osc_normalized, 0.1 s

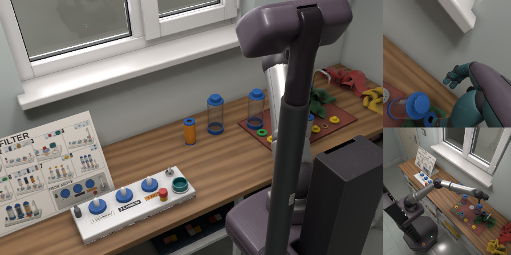R 603 -466 1066, -1 -17 -99, 100 0 -1, 63, tips 15 8 124, 24 86 125, 7 86 125, -10 40 66, -21 39 59. Base. Camera -507 595 1868, 70 -37 -61, -49 -87 -4

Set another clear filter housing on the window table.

[0.003, -0.004, -0.047, 0.000, 0.000, 0.000, -0.31, 0.000, 0.000, 0.000, 0.000, 0.000, 0.000, 0.000, 0.000, 0.000, 0.000, 0.000, 0.000, 0.000, 0.000, 0.000, 0.000, 0.000, 0.000]
